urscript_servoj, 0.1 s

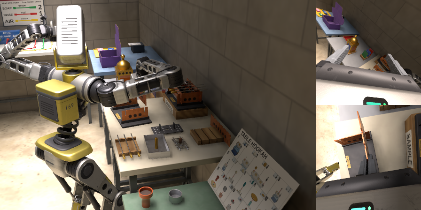R joints 106 44 -99 117 -85 61 15, 429 -67 992, 23 38 -89, 85 -52 0, 3. L joints 67 104 19 142 -73 82 71, 253 277 1300, 97 -4 -23, 3 -96 29, 110. Torso joints 377. Base. Camera -924 -1250 1705, 72 56 -41, 61 -79 -1
servoj([1.8546, 0.7639, -1.7314, 2.0339, -1.4878, 1.0623, 0.2623]) # right
rq_move(248) # right
servoj([1.1655, 1.8112, 0.3256, 2.4811, -1.2817, 1.4390, 1.2441]) # left
rq_move(0) # left
set_torso([0.377])
set_base([0.000, 0.000, 0.0000])

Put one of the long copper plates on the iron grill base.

servoj([1.8413, 0.7523, -1.7365, 2.0339, -1.5058, 1.0514, 0.2738]) # right
rq_move(255) # right
servoj([1.1684, 1.8086, 0.3253, 2.4814, -1.2810, 1.4412, 1.2440]) # left
set_base([0.000, 0.000, 0.0001])
